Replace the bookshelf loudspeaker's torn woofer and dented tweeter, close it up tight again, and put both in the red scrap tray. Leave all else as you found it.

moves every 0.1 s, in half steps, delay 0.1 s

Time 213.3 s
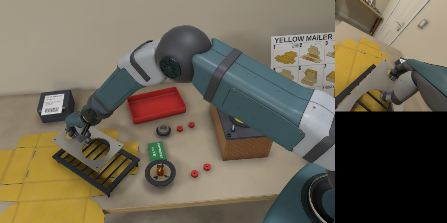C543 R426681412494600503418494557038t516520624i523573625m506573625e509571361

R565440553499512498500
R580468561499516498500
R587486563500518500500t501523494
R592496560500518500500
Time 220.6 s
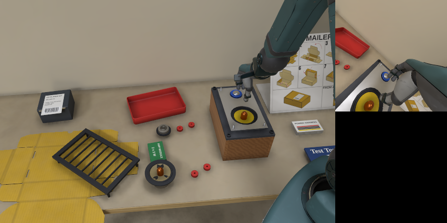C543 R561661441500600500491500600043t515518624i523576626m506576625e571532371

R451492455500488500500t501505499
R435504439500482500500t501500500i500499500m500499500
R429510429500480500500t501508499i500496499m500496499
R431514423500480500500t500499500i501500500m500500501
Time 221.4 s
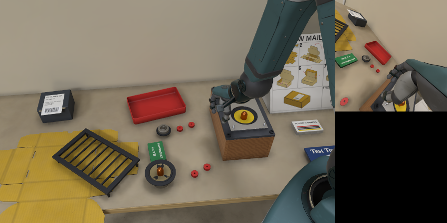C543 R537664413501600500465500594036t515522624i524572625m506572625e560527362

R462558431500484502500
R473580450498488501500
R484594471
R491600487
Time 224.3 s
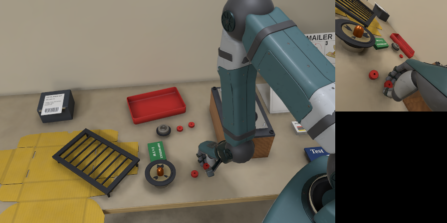C543 R529708400500600500455500589017t515532624i524563625m507564624e540569388

hold
R500500500
R500486498
R500464500
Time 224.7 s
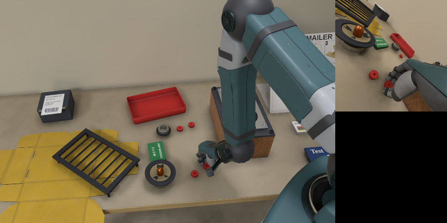C543 R529708400500600500455500589017t515532623i523563625m507563624e540568388

R502436500
R502416500
R500402500
R501398502
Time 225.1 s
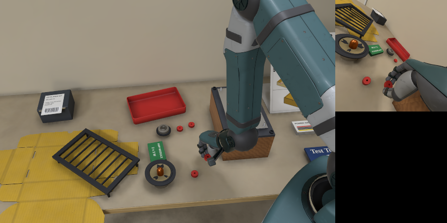C543 R530696400500600500455500589017t515532623i523563625m507563624e542555382

R508398508500504500500
R520404519500508500500
R540424537500516500500
R559448554498522500500
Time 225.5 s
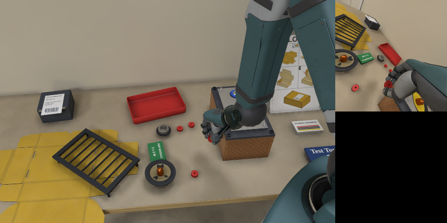C543 R532672402500600501459499591017t515532623i523562625m507563624e551534368

R573476561498526500500
R576498558500526500500
R562514542500518500500
R541522525500510498500
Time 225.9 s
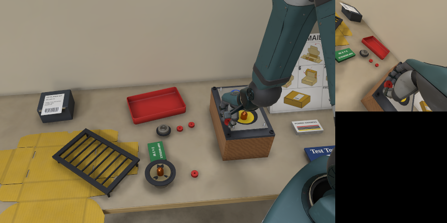C543 R547668414499600500476500597017t515532623i523562625m507563624e562530366

R522516512
R509506504502502500500
hold
R502500499500500500500
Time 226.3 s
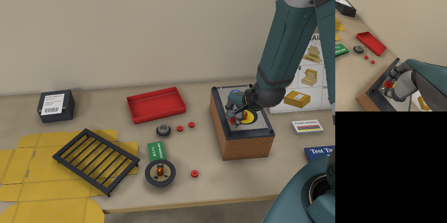C543 R551671416500600500479500598017t515532623i523562625m507563624e564532370

R500500500
hold
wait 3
R500502498
R499506496
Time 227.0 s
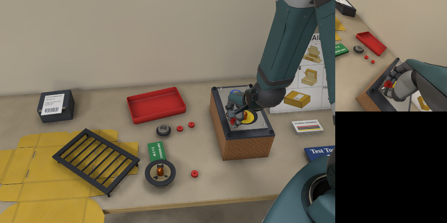C543 R551671416500600500479500598017t515532623i523562625m507563624e564532370

R499508496
R500508498
R500506500
R500506500
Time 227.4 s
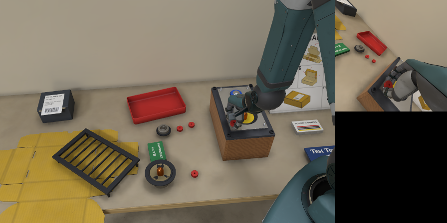C543 R551672415500600500479500598017t515532623i523562625m507563624e564533371

R500504500
hold
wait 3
R500504500i500495498m500497500
R500508500
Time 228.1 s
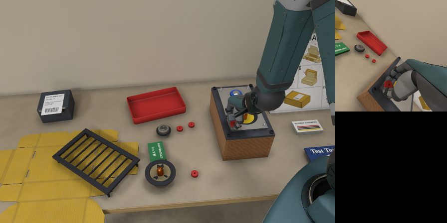C543 R551673415500600500479500598017t515532623i523562625m507563624e564534372

R500510500
R500508500t500506499i499497499
R500506500t500502500i499499500m500499500
Rt500499500i500501500m500501500
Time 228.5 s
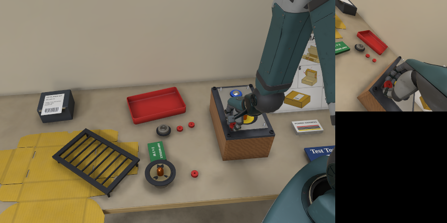C543 R551675415500600500479500598016t515531624i524562625m507563625e563535373

Rt500497500i500504500m500504500
Rt500497500i500504500m500504500
hold
Rt500498500i500503500m500502500
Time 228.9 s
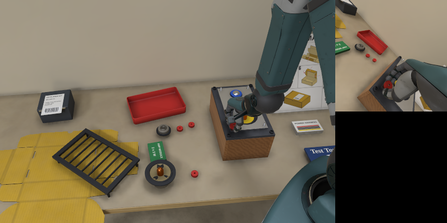C543 R551675415500600500479500598023t515528624i524565625m507567625e563536374

Rt500498500
R500498500t500498500
R500484500
R497470497
R480460489500494500500
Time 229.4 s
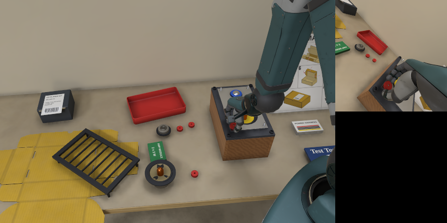C543 R551674416500600500479500598027t515526624i524568625m507568625e564535372

R460456480500488500500t500495501i500504501m500504500
R435470463500478500500
R414486448500472500500i500503500
R406498438500468500500t500499500
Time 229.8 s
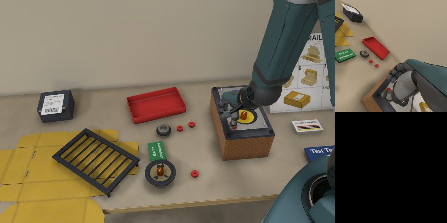C543 R543666411500600500470500595034t515523625i524571626m507571625e561528364

R410508432500468500500
R421532435500472502500
R434560442498478501500
R456588460498486501500
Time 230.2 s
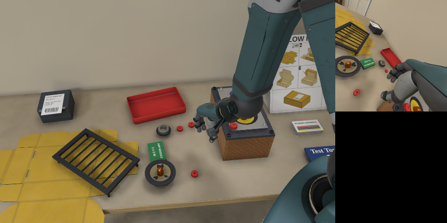C543 R525668398500600501450500586036t515522625i524572625m507572625e551529361

R477604478500492502500
R490610489
R495606495
R498584500
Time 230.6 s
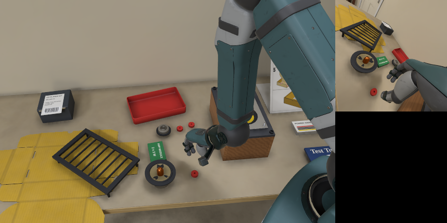C543 R519689393500600500444500583036t515522625i524572625m507572625e537548374

R500558500
R502528499
R500508500
hold
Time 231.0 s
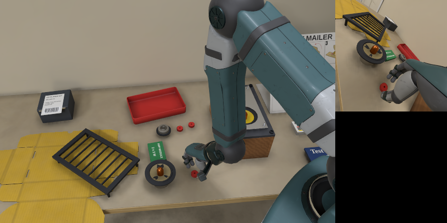C543 R519703392500600500444500583036t515522625i524572625m507572625e532562380

hold
hold
R500514500
R498528501
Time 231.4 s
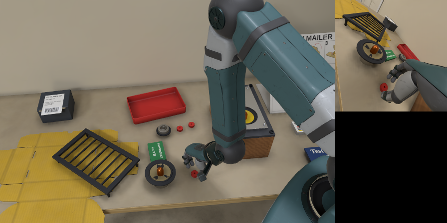C543 R519703393500600500444500583036t515522625i524572625m507572625e532563380

R498530501
R500520502
R500510500
hold
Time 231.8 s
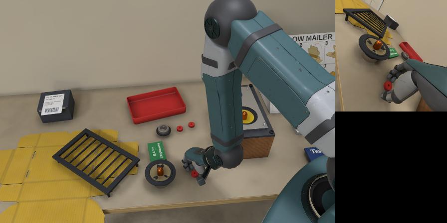C543 R518708393500600500444500583036t515522625i524572625m507572625e530568382

hold
Rt501507500i500495500m500494500
Rt501513500i500489500m500488500
Ri500489500m500488500
Rt501505499i499499500m500498499
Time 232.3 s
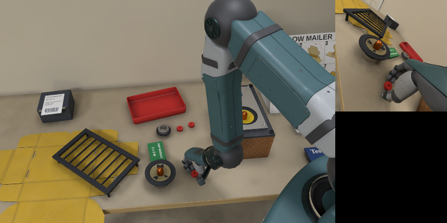C543 R518708393500600500444500583027t515525625i524567625m507567626e530568382

Rt501508497i499499499m499498498
Rt501512496i499498498m499496497
Rt501510497i500496499
Rt500508498
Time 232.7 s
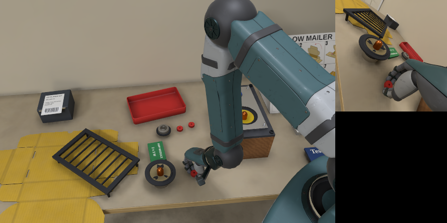C543 R518708393500600500444500583017t516532624i523563625m506564625e530568382

hold
Ri499496499
hold
R502498500
R502484500
